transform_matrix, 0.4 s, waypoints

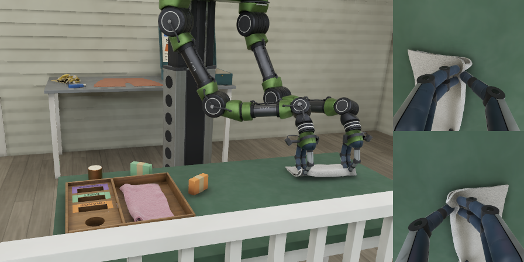R 596 41 38, 0 0 -100, -91 41 0, 3, tips 0 -16 146, 12 5 148, -12 5 148. L 677 223 38, 0 0 -100, 91 -41 0, 0, tips 0 11 147, 12 -7 148, -12 -5 148. Base. Camera 1418 -1109 575, -76 58 -28, 60 80 3
right matrix: -0.410 -0.912 0.001 0.596 -0.912 0.410 -0.001 0.041 0.000 -0.001 -1.000 0.038; gripper: 0.003; thumb: 0.000 -0.016 0.146; index: 0.012 0.005 0.148; middle: -0.012 0.005 0.148
left matrix: 0.410 0.912 0.002 0.677 0.912 -0.410 -0.003 0.223 -0.002 0.003 -1.000 0.038; gripper: 0.000; thumb: 0.000 0.011 0.147; index: 0.012 -0.007 0.148; middle: -0.012 -0.005 0.148
base: 0.000 0.000 0.000

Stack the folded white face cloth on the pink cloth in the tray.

right matrix: -0.410 -0.912 0.001 0.595 -0.912 0.410 -0.001 0.041 0.001 -0.001 -1.000 0.063; gripper: 0.000; thumb: 0.000 0.014 0.130; index: 0.012 -0.017 0.135; middle: -0.012 -0.019 0.135
left matrix: 0.409 0.912 0.001 0.676 0.912 -0.409 -0.002 0.223 -0.002 0.002 -1.000 0.063; thumb: 0.000 -0.019 0.130; index: 0.012 0.016 0.136; middle: -0.012 0.018 0.135
